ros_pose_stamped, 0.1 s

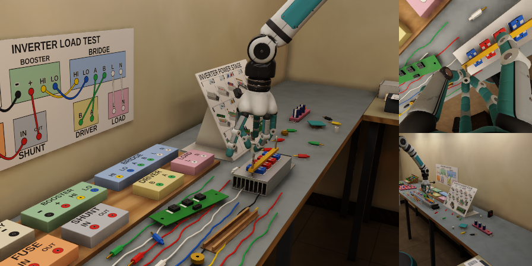R 551 165 134, 0 -1 -100, -100 0 0, 12, tips 0 -13 146, 89 -29 145, 8 12 147, -8 12 146, -90 -29 145. Base. Camera 168 1255 523, 43 -85 -30, -89 -46 5
pose: {position: {x: 0.5514, y: 0.1650, z: 0.1343}, orientation: {x: 0.706, y: -0.708, z: 0.005, w: 0.003}}
gripper: {position: 0.0115}
thumb: {thumb_x: 0.0000, thumb_y: -0.0128, thumb_z: 0.1462}
index: {index_x: 0.0893, index_y: -0.0291, index_z: 0.1448}
middle: {middle_x: 0.0083, middle_y: 0.0117, middle_z: 0.1466}
ring: {ring_x: -0.0082, ring_y: 0.0115, ring_z: 0.1460}
little: {little_x: -0.0896, little_y: -0.0293, little_z: 0.1450}
base: {forward: 0.0000, left: 0.0000, turn_left: 0.000}

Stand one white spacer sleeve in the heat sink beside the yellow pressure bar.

pose: {position: {x: 0.5501, y: 0.1667, z: 0.1324}, orientation: {x: 0.708, y: -0.707, z: 0.005, w: 0.001}}
gripper: {position: 0.0000}
thumb: {thumb_x: 0.0000, thumb_y: -0.0048, thumb_z: 0.1416}
index: {index_x: 0.0894, index_y: -0.0292, index_z: 0.1447}
middle: {middle_x: 0.0035, middle_y: 0.0039, middle_z: 0.1418}
ring: {ring_x: -0.0044, ring_y: 0.0065, ring_z: 0.1430}
little: {little_x: -0.0901, little_y: -0.0291, little_z: 0.1443}
